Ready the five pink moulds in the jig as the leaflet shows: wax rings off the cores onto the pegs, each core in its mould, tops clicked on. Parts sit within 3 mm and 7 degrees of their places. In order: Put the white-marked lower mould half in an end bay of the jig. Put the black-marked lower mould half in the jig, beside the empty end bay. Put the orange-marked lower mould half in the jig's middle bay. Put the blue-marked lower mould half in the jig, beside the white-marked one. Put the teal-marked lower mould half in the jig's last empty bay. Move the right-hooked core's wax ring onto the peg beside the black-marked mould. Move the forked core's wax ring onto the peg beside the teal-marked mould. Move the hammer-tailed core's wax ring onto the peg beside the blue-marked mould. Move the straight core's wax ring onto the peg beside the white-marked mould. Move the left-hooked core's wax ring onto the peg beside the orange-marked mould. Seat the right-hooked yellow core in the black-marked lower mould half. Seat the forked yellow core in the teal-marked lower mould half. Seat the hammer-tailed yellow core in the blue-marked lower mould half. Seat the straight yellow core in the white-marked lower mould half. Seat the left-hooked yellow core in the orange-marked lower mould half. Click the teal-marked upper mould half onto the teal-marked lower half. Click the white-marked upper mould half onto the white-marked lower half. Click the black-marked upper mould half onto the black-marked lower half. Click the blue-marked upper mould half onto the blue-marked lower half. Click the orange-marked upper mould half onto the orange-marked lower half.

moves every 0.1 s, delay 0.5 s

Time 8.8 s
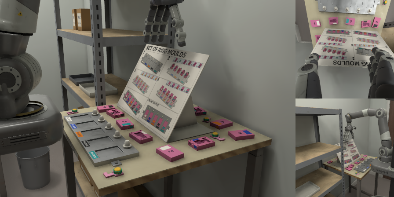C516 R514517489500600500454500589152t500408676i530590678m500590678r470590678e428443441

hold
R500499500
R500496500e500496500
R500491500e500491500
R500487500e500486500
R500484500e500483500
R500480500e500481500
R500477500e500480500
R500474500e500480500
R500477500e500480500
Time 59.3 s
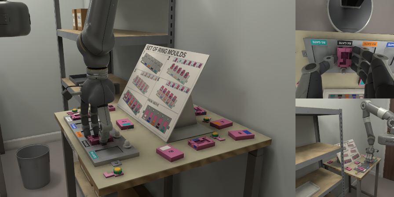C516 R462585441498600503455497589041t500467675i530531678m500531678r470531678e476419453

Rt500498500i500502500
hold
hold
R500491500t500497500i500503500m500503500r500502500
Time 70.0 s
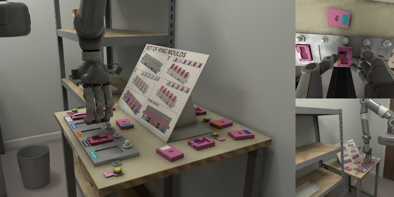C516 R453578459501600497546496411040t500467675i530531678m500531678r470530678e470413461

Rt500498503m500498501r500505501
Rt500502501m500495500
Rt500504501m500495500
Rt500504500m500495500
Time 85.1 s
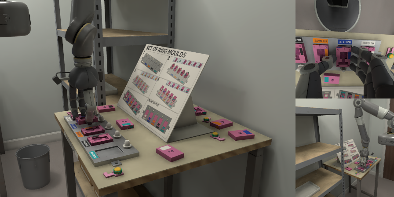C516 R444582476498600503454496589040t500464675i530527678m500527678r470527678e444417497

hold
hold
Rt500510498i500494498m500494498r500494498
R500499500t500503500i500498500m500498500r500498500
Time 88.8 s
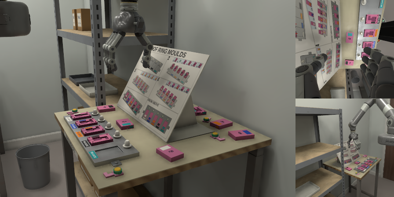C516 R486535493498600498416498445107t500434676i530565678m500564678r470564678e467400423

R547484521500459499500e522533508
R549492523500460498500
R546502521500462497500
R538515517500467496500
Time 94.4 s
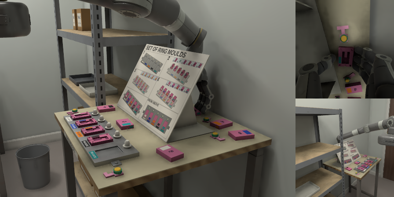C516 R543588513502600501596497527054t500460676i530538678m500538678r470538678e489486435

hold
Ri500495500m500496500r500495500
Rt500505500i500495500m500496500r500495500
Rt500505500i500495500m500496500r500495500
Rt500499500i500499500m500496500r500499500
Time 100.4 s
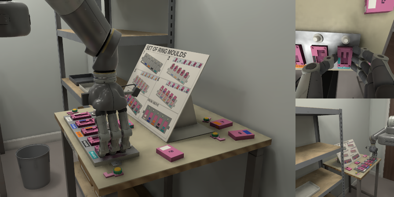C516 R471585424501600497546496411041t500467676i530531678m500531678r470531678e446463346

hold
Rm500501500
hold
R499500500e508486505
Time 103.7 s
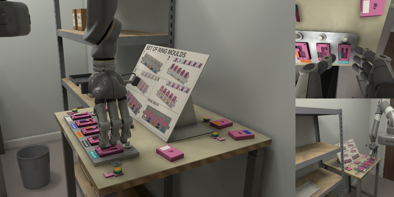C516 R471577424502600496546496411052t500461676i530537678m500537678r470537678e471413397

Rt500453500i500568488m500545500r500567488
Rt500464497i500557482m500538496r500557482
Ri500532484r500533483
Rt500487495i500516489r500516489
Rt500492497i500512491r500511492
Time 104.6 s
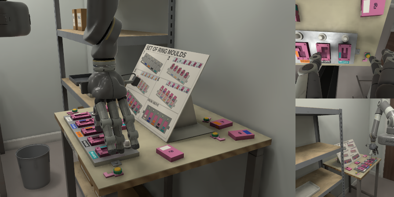C516 R471577424501600496546496411152t500412678i530616664m500590679r470616664e471413397

R502499494500498500500t500509499m500490499
R504498492500498500500t500508500m500489500
R504498489500498500500t500507500m500488500
R505498486500497500500t500507500m500488500
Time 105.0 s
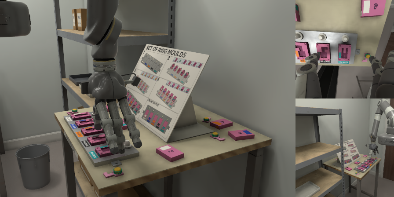C516 R471577423501600497547497412144t500414677i530625657m500582679r470625657e471413396

R506498484500496500500t500507500m500489500
R506498482500496500500t500507500m500488500
R507498481500495500500t500508500m500488500
R507498480500495500500t500509500m500488500
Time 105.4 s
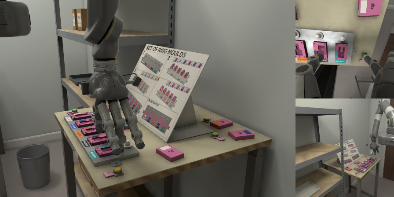C516 R472576420502600497549497413121t500425676i530625657m500569678r470624658e469411397

R507499480500495500500t500509500m500488500
R506500482500496500500t500509500m500488500
R505501485499497500500t500509500m500488500
R505503488499497500500t500510500m500488500
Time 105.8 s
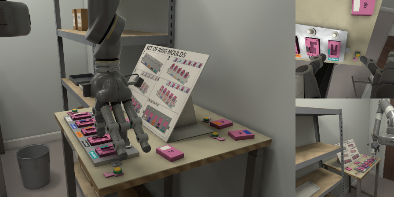C516 R475575412502600498555497417099t500432676i530625657m500555678r470624658e468409397

R504504490500497500500t500510500m500488500
R502505492t500511500m500490500
R501506494t500511500m500495500
R501506497500499500500t500512500m500497500
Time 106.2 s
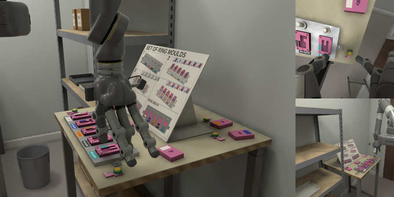C516 R478575404502600498561497420075t500442676i530625657m500540678r470624658e468408399

R501505500t500512500m500498500
R500505500t500513500
R500504500t500502499m500497499
R500503500t500505498i500498502m500490497r500499501
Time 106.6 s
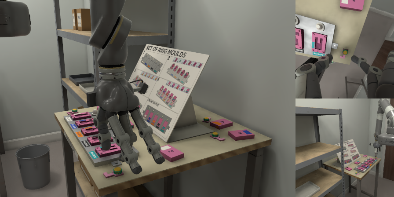C516 R479578400502600498563497422051t500454676i530625657m500528678r470624658e469410397

R500502500t500502499i500500499m500499499r500501499e498503491
R500502500t500508498i500498501m500493498r500499500e498503492
Rt500512497i500495504m500488496r500496503e500502497
R500501500t500514497i500494505m500482494r500493506
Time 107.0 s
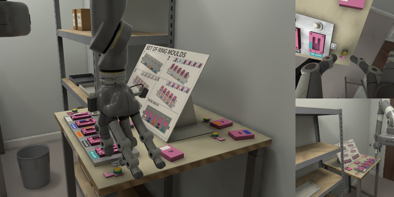C516 R479580400502600498563497423037t500466676i530625657m500526678r470624658e470413395

Rt500498501i500507494m500507502r500506495
Rt500495503i500506495m500515505r500506495
hold
Ri500504496r500504496
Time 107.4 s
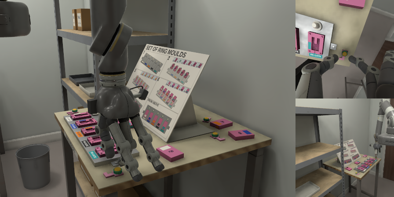C516 R479581400502600498563497423022t500472674i530618663m500517675r470619662e469414393

R500503500
R500508500
R500512500m500501500
R500513500
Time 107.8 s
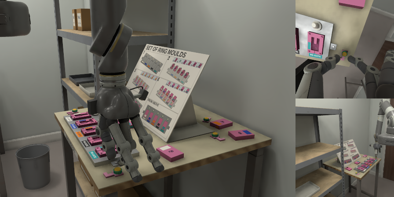C516 R479581400502600498563497423028t500472675i530621660m500524678r470621660e469414392

R500511500
R500507500
R500504500
R500501500
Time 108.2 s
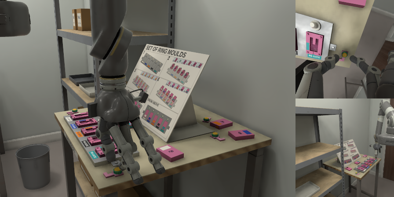C516 R479584400502600498563497423031t500471676i530624657m500526678r470625657e470417390

hold
hold
Rt500505500m500496500
R500500500m500495500
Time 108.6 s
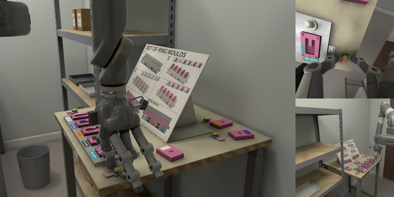C516 R479588400502600498563497423032t500471676i530624657m500526678r470625657e471421387

Rt500505500m500495500
Rt500505500m500495500
Rt500505500m500495500
Rt500502499m500497499r500499501
Rt500504498i500495504m500493497r500495505
Rt500504498i500493506r500493506
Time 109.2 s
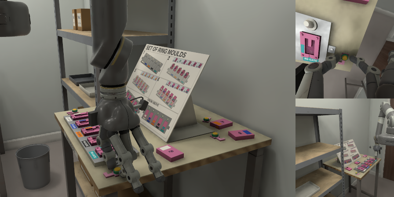C516 R479588400502600498563497423025t500475676i530624657m500523678r470625657e471421387

R500499500t500505499i500492506m500493498r500493506
R500494500t500505499i500492506r500492506
R500488501i500492506r500492506
R499482506i500492505r500492506
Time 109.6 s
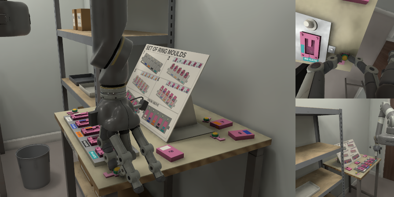C516 R479588400502600498563497423018t500478676i530624657m500520678r470624657e471421387

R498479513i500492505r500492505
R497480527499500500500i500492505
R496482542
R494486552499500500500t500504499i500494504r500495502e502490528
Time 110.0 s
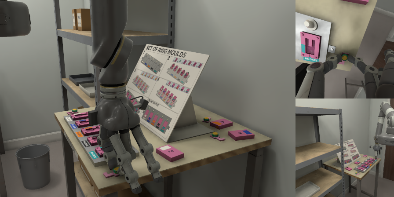C516 R479586400502600498563497423017t500479676i530615664m500519678r470615665e470418389

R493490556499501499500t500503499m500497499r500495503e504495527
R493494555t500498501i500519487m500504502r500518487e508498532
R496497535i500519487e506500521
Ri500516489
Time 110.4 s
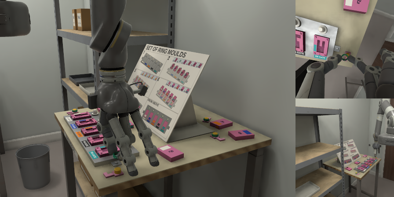C516 R478577409502600497563496423010t500481675i530605671m500515677r470606671e470409400

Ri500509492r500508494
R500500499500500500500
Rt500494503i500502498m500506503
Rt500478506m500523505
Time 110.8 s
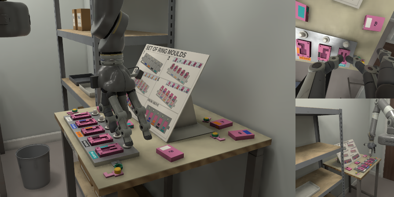C516 R476573432503600496562495422008t500483675i530611667m500514677r470612667e472408412

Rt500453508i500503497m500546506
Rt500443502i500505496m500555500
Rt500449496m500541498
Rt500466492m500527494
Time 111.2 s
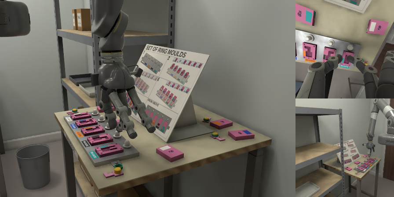C516 R475573433503600496562495422012t500481676i530621661m500517678r470625657e472408412

Rt500481493m500518495
Rt500491496
Rt500497498i500501499m500503498
R500500499500503500500t500507499m500490500
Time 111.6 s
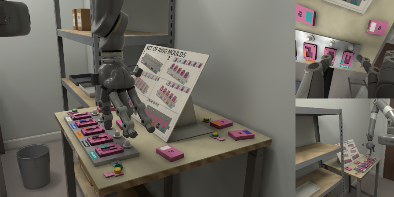C516 R475573433503600496562495422109t500434684i530621660m500567684r470625657e472408412

R500500497500507500500t500510499m500488500
R501500494500513500500t500511499i500502498m500489500
R502501492500519500500t500509499m500490499
R502501489500525500500t500507500m500489500e498502487
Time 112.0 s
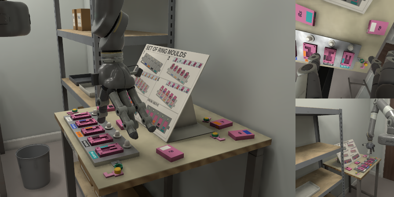C516 R476573433503600496562495422152t500410677i530623658m500589678r470625657e472408412

R502501487501530500500t500506500m500489500e497502483
R501501486501532500500t500507500m500488500e497502485
R502502486500532500500t500507500m500489500e498502486
R502502487500532500500t500508500m500489500e498502488
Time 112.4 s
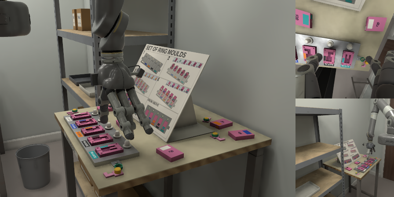C516 R476573431503600495550495413131t500421676i530622659m500575679r470625657e472408410

R502501487501532500500t500508500m500488500e496501486
R502501486501532500500t500509500m500488497e496501487
R502502486500532500500t500509499m500488491e497502488
R502503486500532500500t500510500m500487485
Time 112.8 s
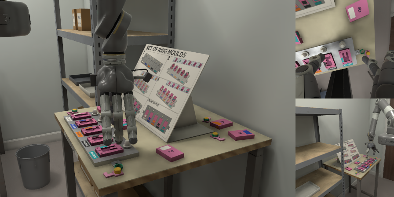C516 R476574425500600495505495400109t500429676i530622659m500561678r470625657e470409403

R502503486500532499500t500510499m500488485
R502503486500532499500t500510500m500490491
R502503487501531499500t500511494m500492496e496503487
R502504486500531499500t500512489m500497499e496504485
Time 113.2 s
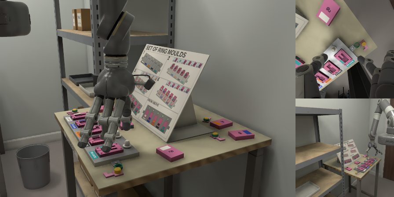C516 R477575419498600497456496410085t500437676i530622659m500546677r470625657e469410398

R501506486500532500500t500512485m500496500
R501508488500529500500t500513487m500498500
R501509489500525499500t500510492
R501512492500519499500t500507496
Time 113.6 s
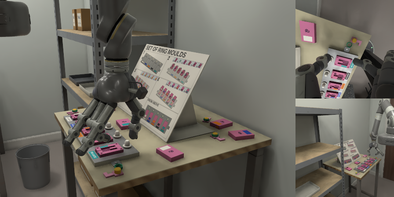C516 R478576413498600498418497443059t500448676i530622659m500531661r470625657e468411393

R501516494500514500500t500499502m500498499
R501515497500508500500t500495504i500500499m500495498r500497502
R501511499t500502500i500504497m500499500r500500499
R500507500m500501500r500501499
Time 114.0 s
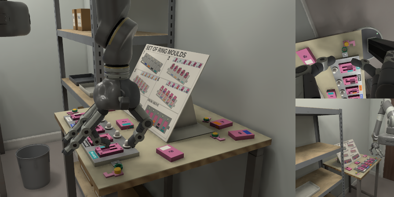C516 R479579408498600500401498486038t500465660i530622659m500527660r470625657e467414388

R500505500t500505498i500505496m500503501
R500503500i500503497
Ri500501499
hold
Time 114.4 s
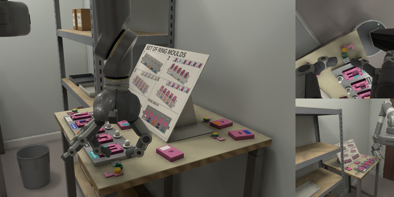C516 R479585405498600500400498505035t500466660i530620661m500524659r470623659e469421384

hold
R500502502500495499500
R500506504500491498500
R499509503500494499500
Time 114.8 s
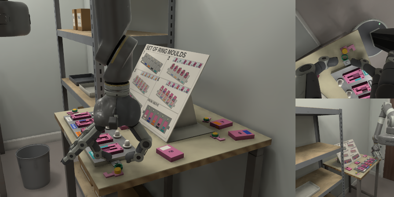C516 R479587405498600500400498505032t500471658i530624657m500526660r470625657e469423383

R499511501
R500510500
R501506499
R500503500
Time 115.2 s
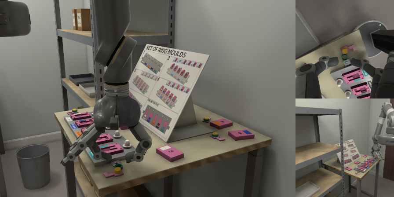C516 R479589406500600500400500498032t500471658i530625657m500527660r470625657e469424381

hold
hold
hold
Rt500505500m500495500
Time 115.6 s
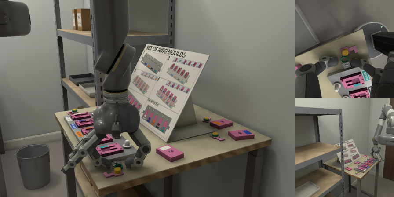C516 R479593406500600500400500496032t500471658i530625657m500527660r470625657e470429379

hold
Rm500495500
Rt500503500m500495500
Rt500503500m500495500
Rt500503500m500495500
Rt500504499m500501500
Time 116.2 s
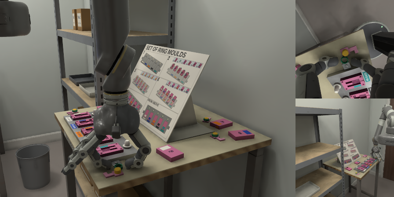C516 R479593406500600500400500496028t500473658i530625657m500525660r470625657e470429379

Rt500500499m500499499
Rt500501498i500497502m500496498r500497503
Ri500493506m500494498r500493506
Rt500501500i500493506m500496499r500493506
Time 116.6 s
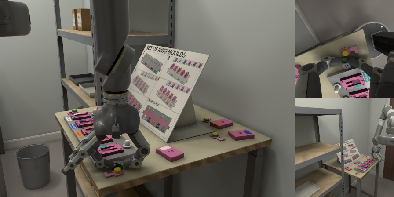C516 R479593406500600500400500496019t500477658i530625657m500519660r470625657e470429379

Rt500501500i500492506r500494505
Ri500494505r500494504
Rt500502500i500495503
Ri500496503r500496503
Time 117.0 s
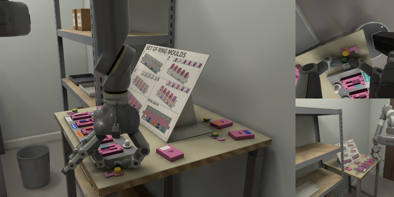C516 R479593406500600500400500496016t500478657i530623659m500518659r470624658e470429379

Ri500498501r500497502
R500501500i500498501r500497502
hold
R500499500
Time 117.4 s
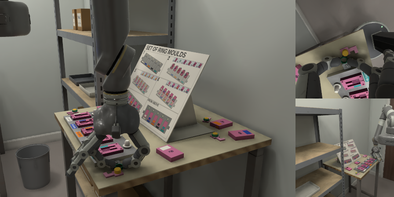C516 R479593406500600500400500496016t500477658i530615665m500517659r470615665e470429379

hold
R500499500m500497499r500499500
R500499500t500502499i500499501m500497499r500499501
R500498500r500499501
R500498500i500498501r500499501
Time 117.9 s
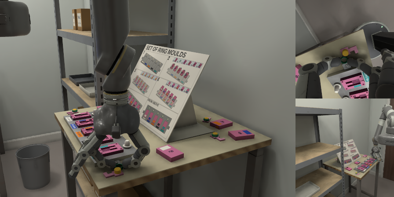C516 R479593406500600500400500496015t500478658i530610668m500517660r470610668e470429379

R500498500i500498501m500497499r500498501
R500497500t500502499r500498501
R500496500i500499501r500498501
R500495500m500496499
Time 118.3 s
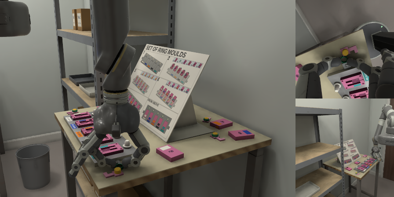C516 R479592406500600500400500496014t500478658i530610668m500516659r470610668e470428379

R500494500t500503499i500498501r500498501
R500495500i500498501
Ri500498501r500498501
Ri500498501r500498501
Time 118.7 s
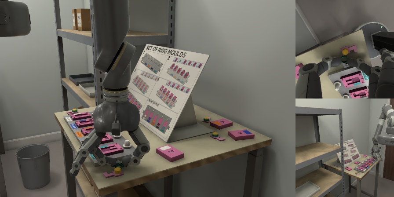C516 R479591406500600500400500496014t500479658i530608669m500516660r470607670e470427380

hold
Ri500498501m500495498r500498501
R500495501i500498501r500498501
R500487501500501500500t500503499m500495497r500498502
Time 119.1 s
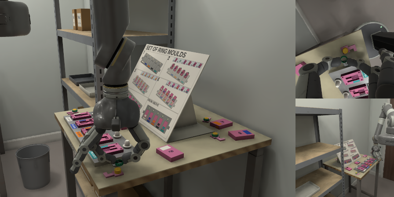C516 R479589406500600500400500496013t500479658i530605671m500516660r470605671e470425381

R499481505500506500500i500498501r500498502
R498479513500514502500i500498501r500498501
R498481519500519504500i500498501r500498501e501481524
R499486521500521505500i500498501r500498501e499490512
R498489521500522506500t500504498e498495503
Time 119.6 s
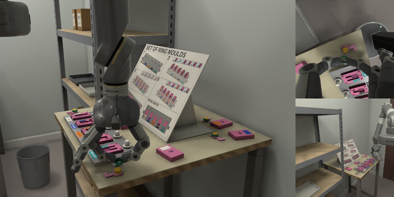C516 R479586407500600500400500497013t500479658i530603672m500515660r470603672e469421383

R497490523499524507500e500498503
R497490529498530508500
R497491534497534506500
R496495534497534502500
